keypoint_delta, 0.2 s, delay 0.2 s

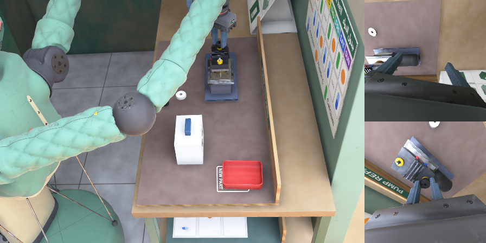R 42 934 1231, -1 100 0, -77 0 64, 25. L -32 888 1423, 0 100 0, 31 0 95, 110. Camera 1125, -7 73 68, 100 9 0

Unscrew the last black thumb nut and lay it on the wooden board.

R501501501510500490488500508 L500500500500500500500500500
